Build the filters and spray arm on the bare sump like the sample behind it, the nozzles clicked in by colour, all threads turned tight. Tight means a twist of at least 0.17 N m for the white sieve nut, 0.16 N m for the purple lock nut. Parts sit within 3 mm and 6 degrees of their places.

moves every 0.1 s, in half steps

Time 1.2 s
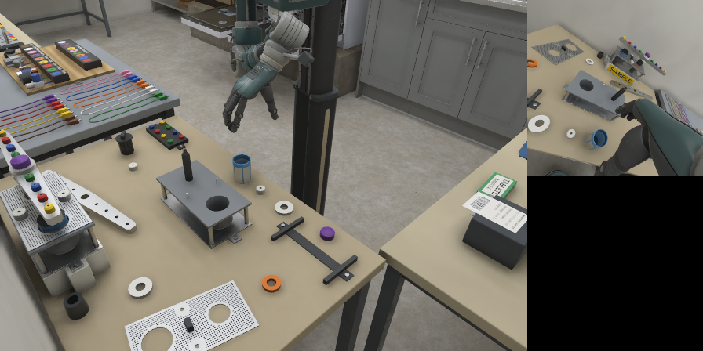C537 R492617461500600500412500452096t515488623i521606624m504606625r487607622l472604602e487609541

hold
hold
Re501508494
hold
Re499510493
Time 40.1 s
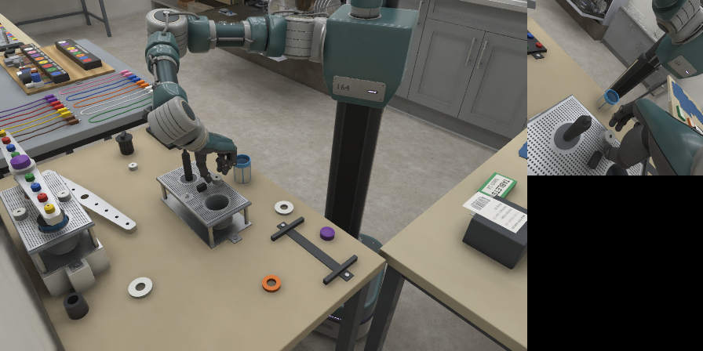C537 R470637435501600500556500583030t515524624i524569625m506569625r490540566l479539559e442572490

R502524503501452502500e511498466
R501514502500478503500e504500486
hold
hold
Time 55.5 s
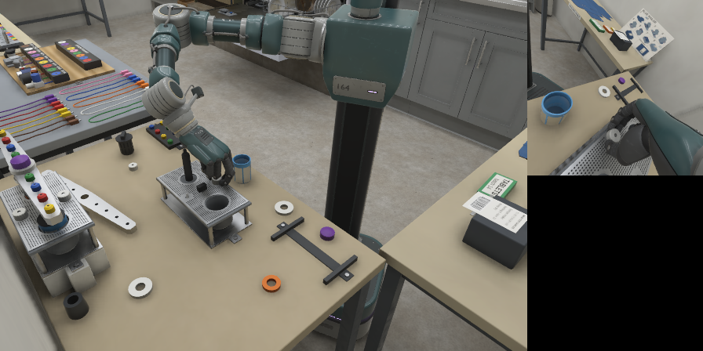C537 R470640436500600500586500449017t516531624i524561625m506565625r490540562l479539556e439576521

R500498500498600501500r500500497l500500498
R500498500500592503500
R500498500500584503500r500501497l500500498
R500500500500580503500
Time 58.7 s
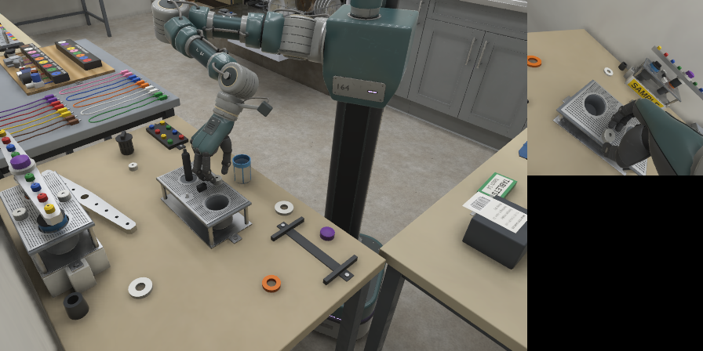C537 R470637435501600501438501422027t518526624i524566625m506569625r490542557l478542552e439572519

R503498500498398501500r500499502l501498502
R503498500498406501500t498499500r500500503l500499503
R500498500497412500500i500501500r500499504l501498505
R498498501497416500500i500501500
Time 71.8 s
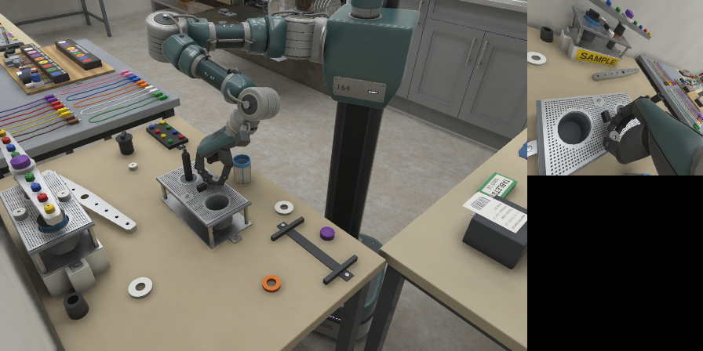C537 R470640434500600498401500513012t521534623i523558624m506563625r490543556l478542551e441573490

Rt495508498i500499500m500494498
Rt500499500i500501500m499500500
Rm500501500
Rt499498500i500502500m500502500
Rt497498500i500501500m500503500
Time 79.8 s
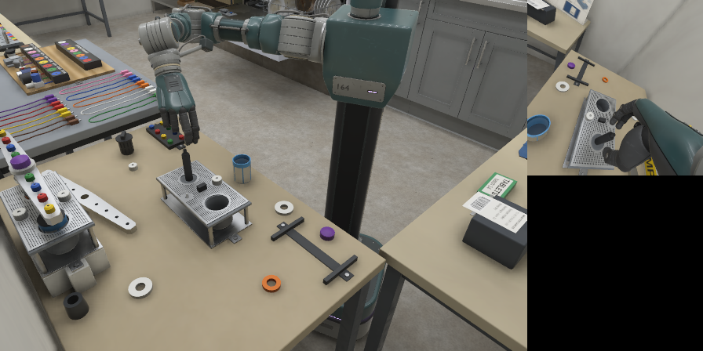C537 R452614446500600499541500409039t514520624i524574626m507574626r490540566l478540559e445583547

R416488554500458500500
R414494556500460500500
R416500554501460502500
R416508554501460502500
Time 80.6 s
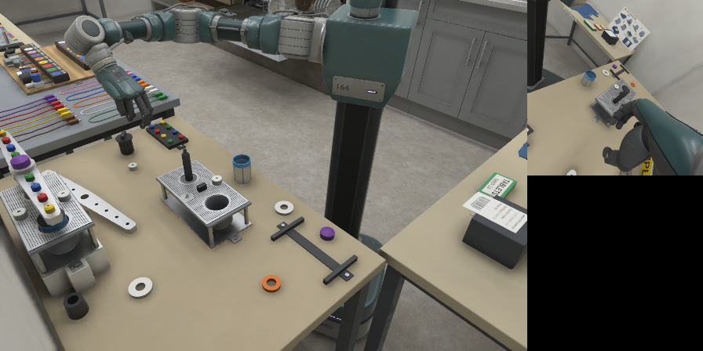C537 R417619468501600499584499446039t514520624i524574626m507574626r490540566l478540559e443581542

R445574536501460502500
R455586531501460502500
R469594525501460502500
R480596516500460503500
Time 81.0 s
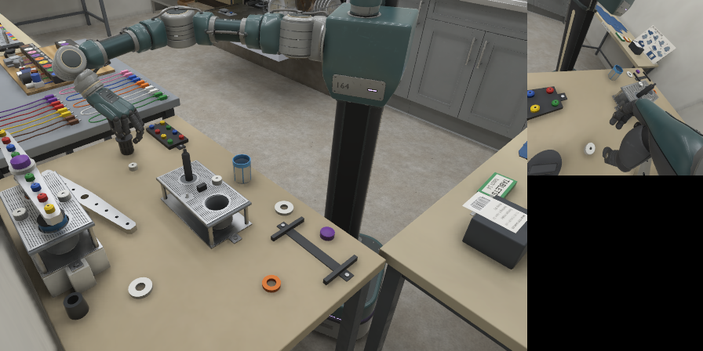C537 R406636474501600500596499471039t514520624i524574626m507574626r490540566l478540559e440580532

R490590510500464503500
R497572505501474502500
R501548504500484500500
R503522500
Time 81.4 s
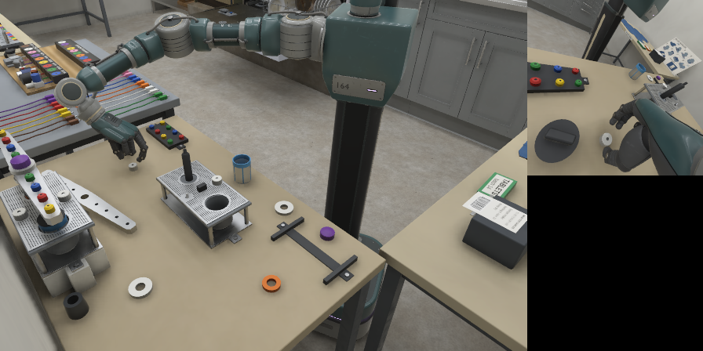C537 R404652476501600500600499491039t514520624i524574626m507574626r490540566l478540559e439583524

hold
hold
Re498478488
hold
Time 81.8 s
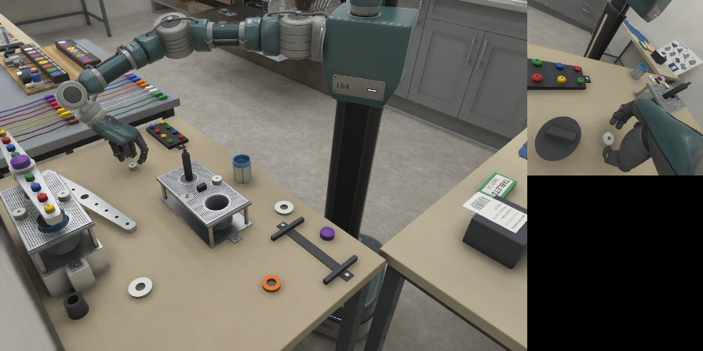C537 R405653476501600500600499492039t514520624i524574626m507574626r490540566l478540559e439582523

hold
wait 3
R504498502
hold
R504496502
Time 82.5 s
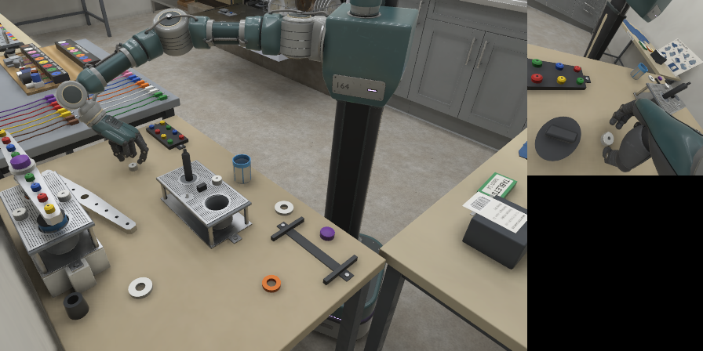C537 R404653476501600500600499491039t514520624i524574626m507574626r490540566l478540559e438581523

hold
hold
hold
R504514499
R505526496
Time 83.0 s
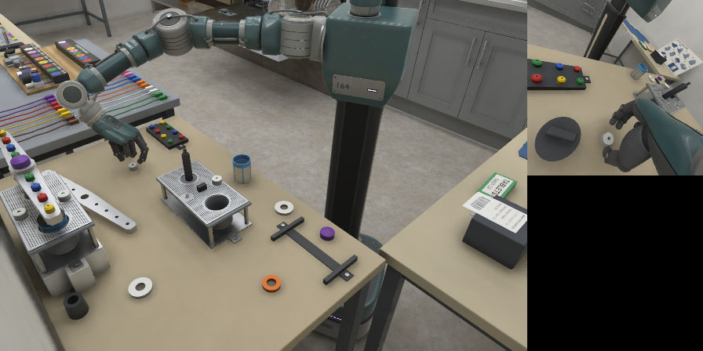C537 R405653475501600500600499491039t514520624i524574626m507574626r490540566l478540559e438581523

R505530496
R503522498
hold
R504500502
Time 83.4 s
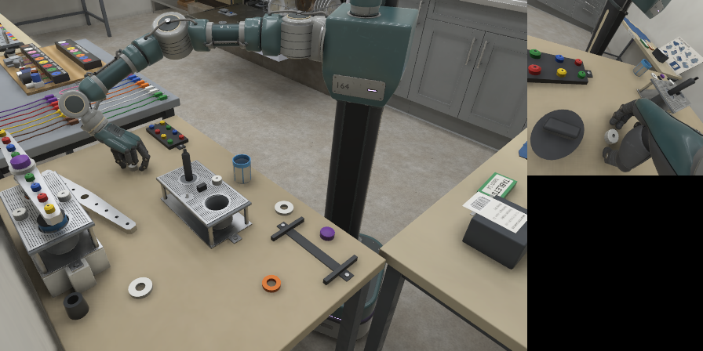C537 R405658475501600500600499491039t514520624i524574626m507574625r490540566l478540559e438582521

hold
hold
Rt501501501i500496500m500497500
Rt501504501i500494500m500494500
Ri500494500
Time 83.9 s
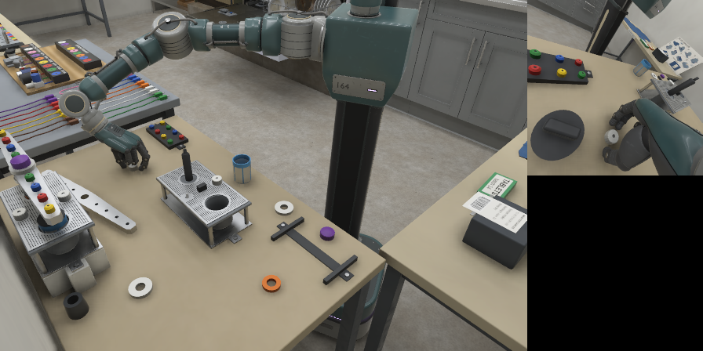C537 R405658475501600500600499491035t515520625i524570626m507571626r490540566l478540559e438582521

Rt500505500i500494500m500494500
Rt500506500i500494500m500494500
Rt500506500i500494500m500494500
Rt500506500i500494500m500494500
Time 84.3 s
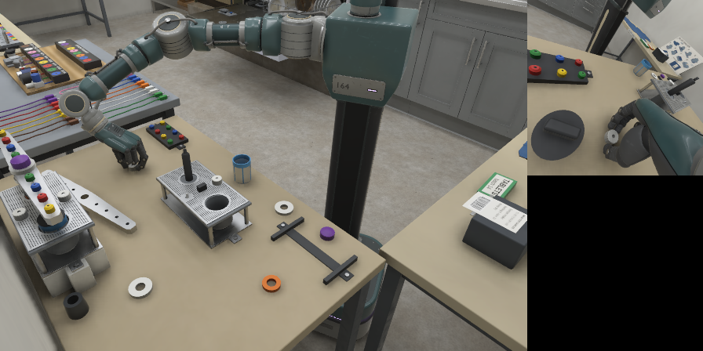C537 R405658475500600500600500491023t515525625i524563626m507564626r490540566l478540559e438582521

Rt500507500i500494500m500494500
Rt500502499i500494499m500499499
Rt500505499i499498499m500498499
Rt501510497i499497498m499496498r500500498l501500499
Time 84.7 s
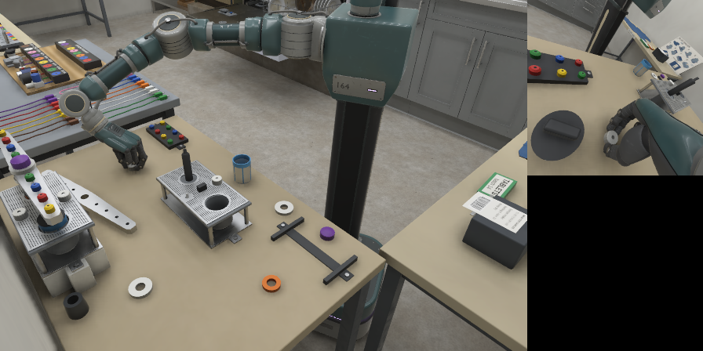C537 R405658475500600500600500491019t515526625i524559626m507561626r490540566l478540559e438582521

Rt501514496i499496498m499494498r500500497l501500497
hold
Rt501512497i499494498r500500497
Rr500500497l500500498
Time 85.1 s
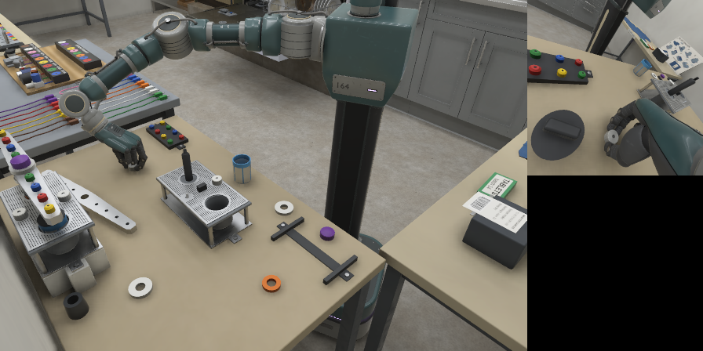C537 R405658475500600500600500491017t515528624i524560625m506561626r490540563l479540557e438582521

Rl500500498
Rr500500497l500500498
R503496500l500501498
R503478500500496500500r500501497l500501498
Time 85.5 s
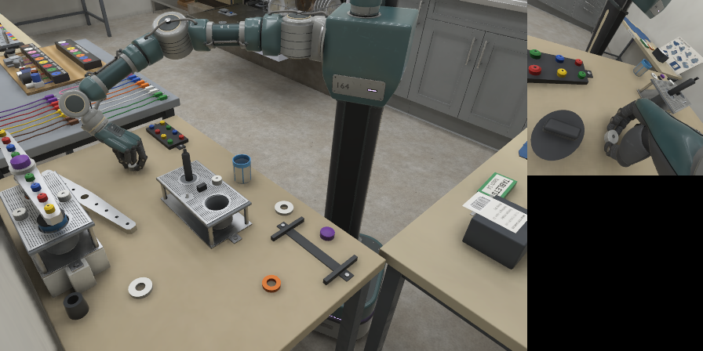C537 R405658475501600500600499491017t515528624i524560625m506561626r490540560l479540554e438582521

R504454499500492500500
R506422498500482500500r500501498l500501498
R511402494500472500500
R517392486500464500500e501468489
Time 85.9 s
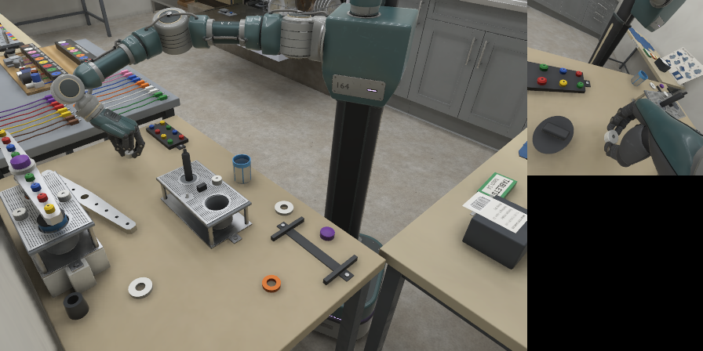C537 R405644474500600500600500504017t515528624i524560625m506561626r490541557l478541552e438579523

R524394478500462500500r500501499l500501499
R531402468500464500500e500464474
R537414460500466500500e503444465
R547426450500464500500r499501499e506434457
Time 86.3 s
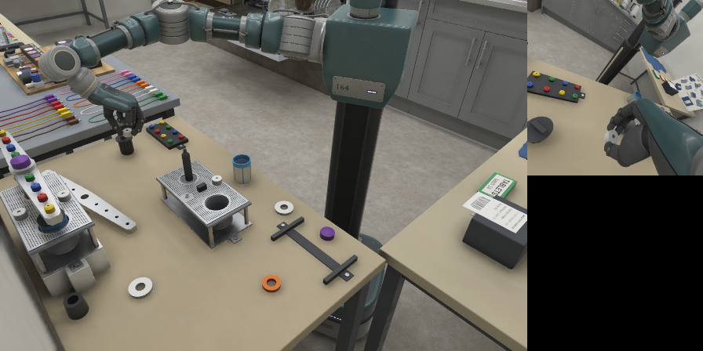C537 R411624468500600499596500530017t515528624i524560625m506561626r490542556l478542551e439571519

R559434440500464500500e510430448
R569452430502462499500e511446440
R574468423500462500500
R577486421500462500500
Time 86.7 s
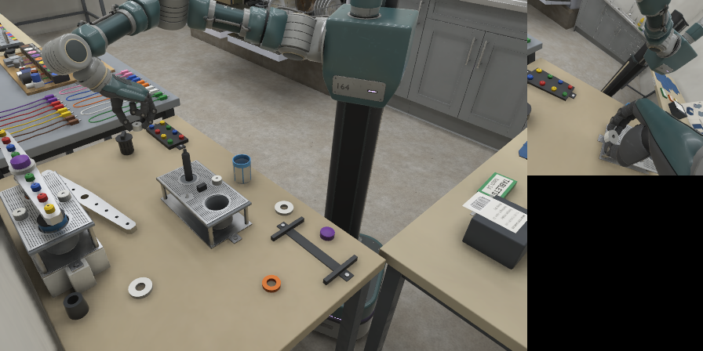C537 R424614454500600500584500554017t515528624i524560625m506561626r490543556l478542551e441559508

R578496418500462500500
R578506418500462500500
R579514419499462498500
R574528423499464498500e524498414
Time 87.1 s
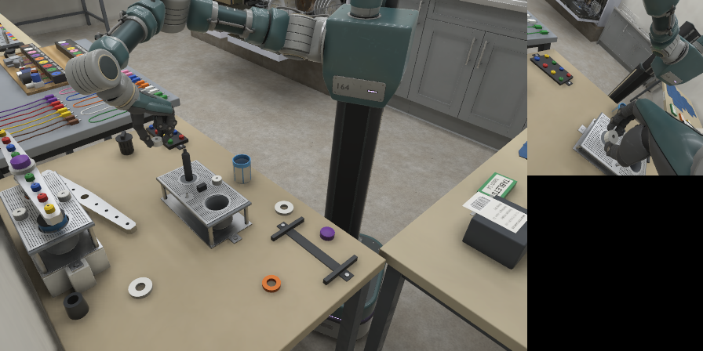C537 R440615437500600500566500575017t515528624i524560625m506561626r490543556l478542551e444557492

R570542427500464500500e528504414
R559562440500462500500e525518422
R545578454499462498500e520528435
R527578473499470498500e514530453
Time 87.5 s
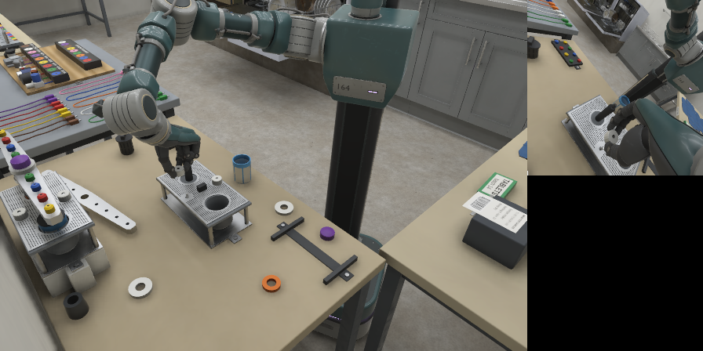C537 R452627423500600501543499590017t515528624i524560625m506561626r490543556l478542551e449559476

R514564489498480501500e508526471
R507538499498488501500
R504514502
hold
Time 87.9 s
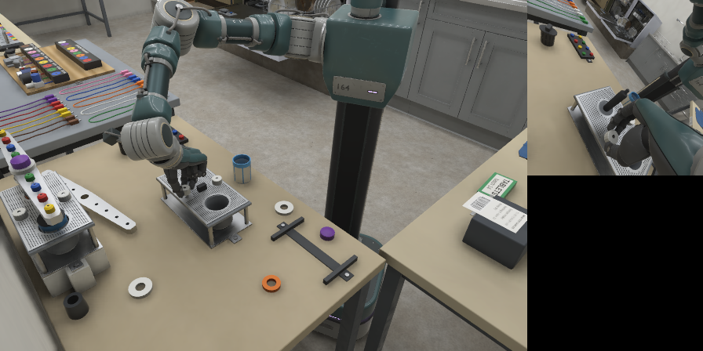C537 R454636422500600500534500594017t515528624i524560625m506561626r490543556l478542551e450563472

hold
R506504501
R508512501
R508514501
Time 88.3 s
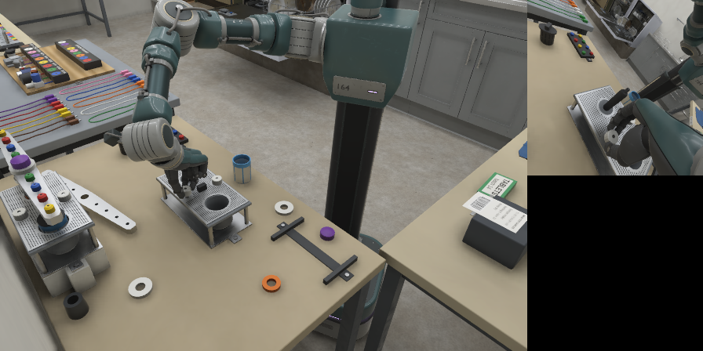C537 R454637422500600500534500594017t515528624i524560625m506561625r490543556l478542551e450563472

R506512501500504500500e496520498
R503506500500522500500e491526507
R503502500500546500500
R504502502498576501500
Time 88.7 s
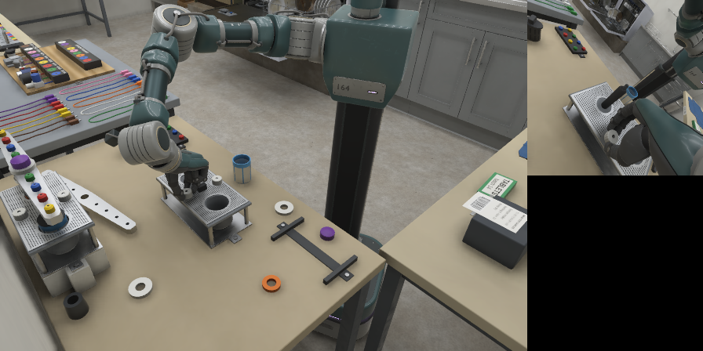C537 R454639421500600500548500588017t515528624i524560625m506560625r490543556l478542551e449567474

R506502501498598501500
R506502501500610500500
R503502500500612500500e466526583
R503500500500612500500
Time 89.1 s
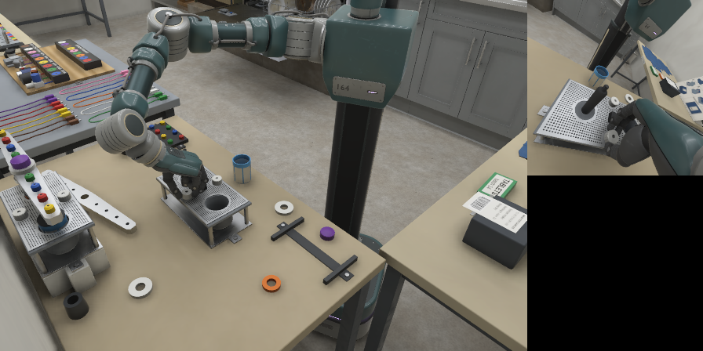C537 R455639421500600500594500533017t514528624i524560625m506560626r490543556l478542551e443571487

R503500500498612501500
R503500500500612503500
R503500500501612502500
R502500499500608500500e495504593
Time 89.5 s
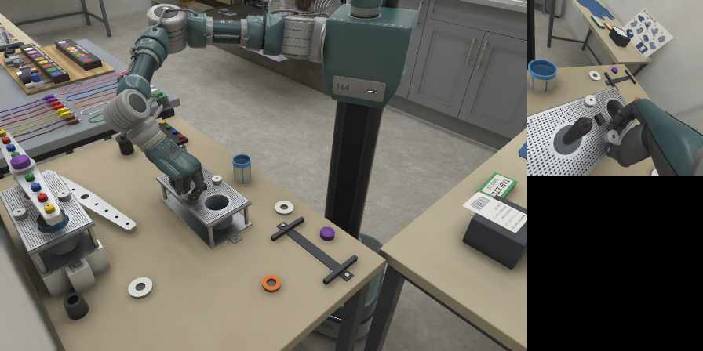C537 R455639421500600501589501455017t514528624i524559625m506561626r490543556l478542551e438573507

R502500499498604501500
R503500500498592501500e504496569
R501502502498580501500
R501502502500574500500t502511498i498493498m500494497r500501500
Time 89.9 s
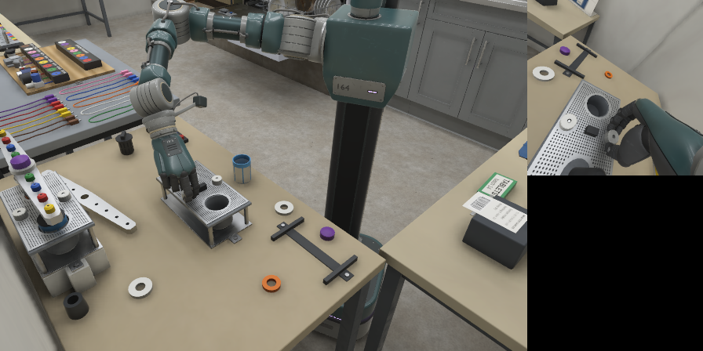C537 R454639421500600500543500410017t514528624i524559625m506561626r490543556l478542551e439573521

R504502502500572500500e501516527
R504502502501572502500e499526518
R501502502501572502500
R501502502503578500500e497518490
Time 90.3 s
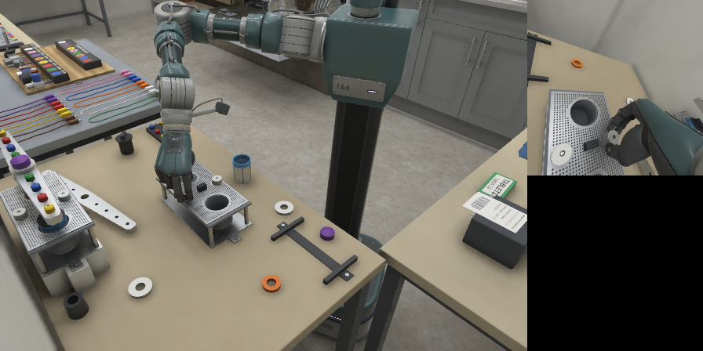C537 R454639421500600500493500400017t513528625i524559625m506561625r490543556l478542551e439576524

R501502502501586502500t504511497
R500502503501594502500
R501500504501604502500
R501502504501610502500
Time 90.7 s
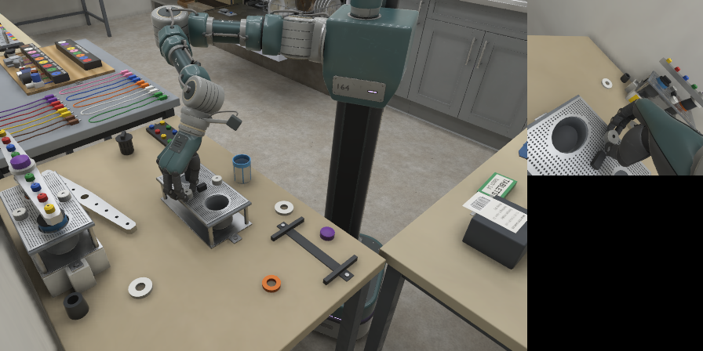C537 R454639421501600500434500425017t514528624i524560625m506561625r490543556l478542551e438576516

R502502503502612503500e505486391
R502500503504614502500
R502500503504614502500
R502500503504612502500e521502404
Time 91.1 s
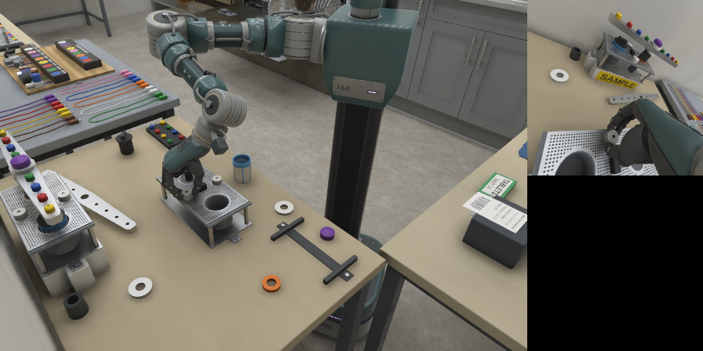C537 R454639421500600499400500495017t514528624i524560625m506561625r490543556l478542551e440575494

R504500505503612500500e529474411
R504500505503614500500e535454416
R504498505503614500500e537452427
R505498503503598500500e529474446
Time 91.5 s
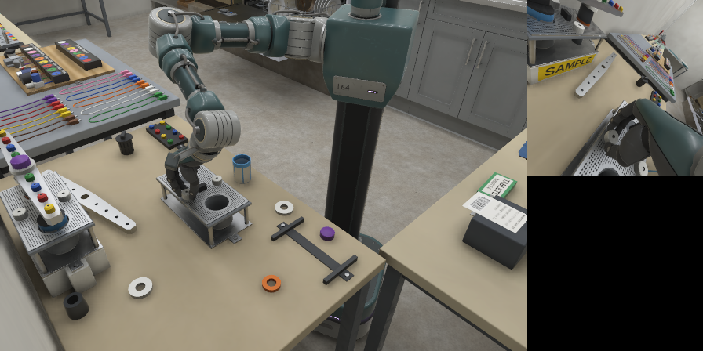C537 R454639421500600500427501568017t515528624i524559625m506560625r490543556l478542551e447568478

R504498502501558502500
hold
R504498502500502500500
hold
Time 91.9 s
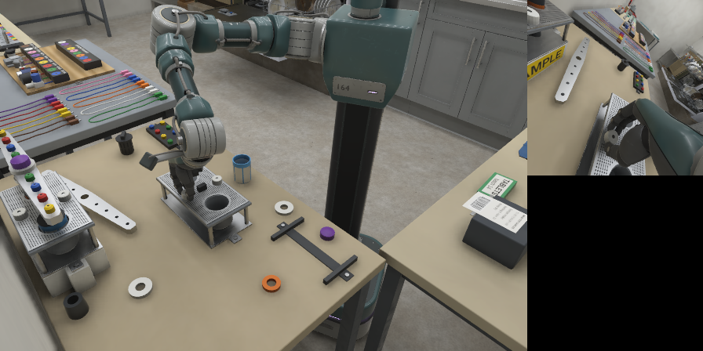C537 R454639421500600500447500585017t515528624i524560625m506560625r490543556l478542551e448567474

R503498500500496500500t501508499i499495499m500497499
R504492499500486500500t500502500i500499500m500499500
R506486498500468500500t500499500i500501500m500501500
R506482498500432500500t500498499i500501499m500501499
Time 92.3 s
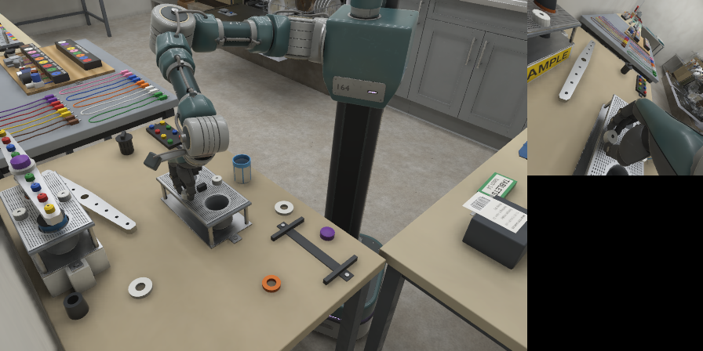C537 R454638421500600500438500578019t515527625i524562626m506562626r490543556l478542551e448566475

R504482499499400498500t500497499i499501499m500502499e485478545
R504488502499386498500t500497500i499501499m500501499e478480566
R502496503500386500500t500496500i500507500m500506500r500499502l500499501e474490580
R502500503500386500500t500499500r500500504l501498504
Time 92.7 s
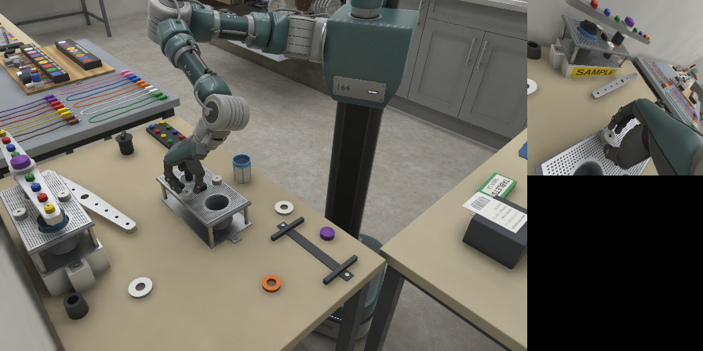C537 R455636421500600500401500515025t515524624i523564625m506565625r490543556l478542551e444562487

R504500502499384498500r500499504l500498503e469532609
R504500502499384498500m500502500r500497504l501498505
R502500503499388498500r500497504l500500503
R501498502499392498500r500499504l500501503
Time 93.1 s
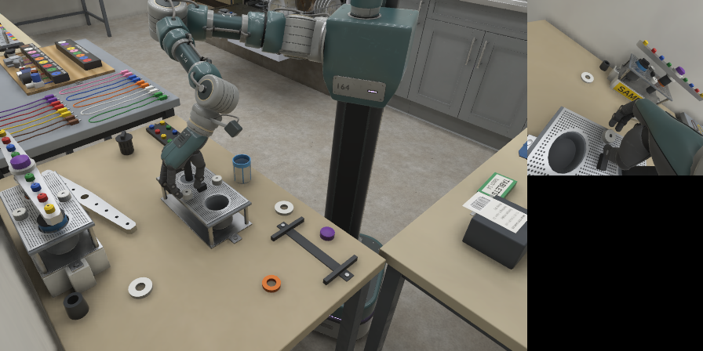C537 R455636421500600501422501438030t515524624i524569625m506569625r490540562l478540556e439569510

R501498502497398500500r500501503l500500502
R500498500497408500500r500500502
R501500502499416498500r500500502e505510545
R500498500499420498500l501500501
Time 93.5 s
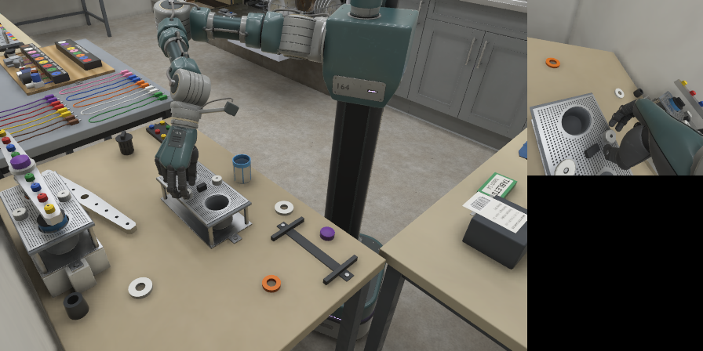C537 R455636422499600501478501402030t515524624i524569625m506569625r490540565l478540558e439573524

R500498500499424498500l501500501
R498500501499426498500e498516501
R498500501499424498500l500499501e496522488
R501498502499418498500e494526469
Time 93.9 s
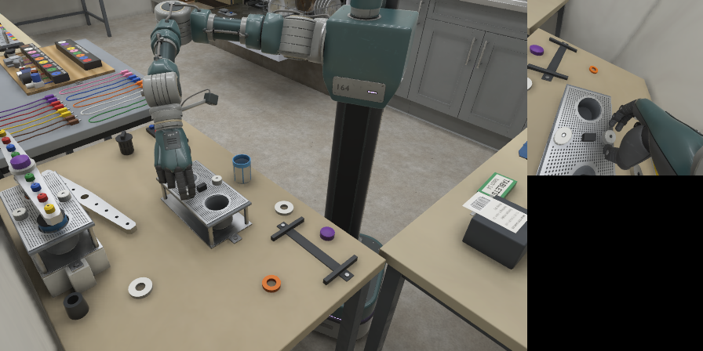C537 R454636421500600500532500405030t515524624i524569625m506569625r490540566l479540559e439576524

R503498500499412498500e493524459
R504498499500404500500
R503498500500394500500
R504502499499400498500
